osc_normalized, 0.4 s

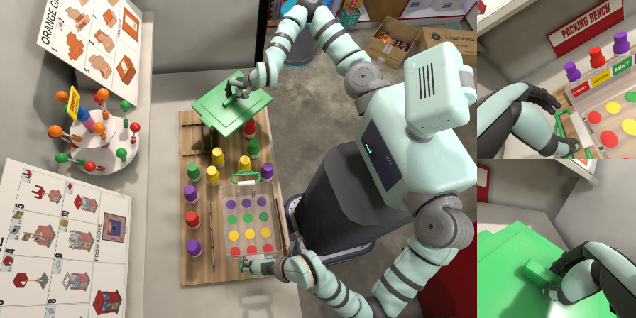R 456 -382 207, 22 11 -97, 45 -89 0, 13, tips 12 27 104, 19 52 105, 3 54 105. L 517 179 164, -1 -29 -96, -100 4 0, 51, tips 13 -8 104, 18 -71 105, 4 -71 106. Base. Camera 617 286 1109, -12 -42 -90, -97 25 1

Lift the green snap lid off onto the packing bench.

[-0.055, -0.576, -0.002, 0.006, 0.011, -0.337, 1.00, 0.000, 0.000, 0.000, 0.000, 0.000, 0.000, 0.000, 0.000, 0.000, 0.000, -0.002, 0.000, 0.000, 0.000, 0.000, -0.26, 0.000, 0.000, 0.000, 0.000, 0.000, 0.000, 0.000, 0.000, 0.000, 0.000, 0.000, 0.000]
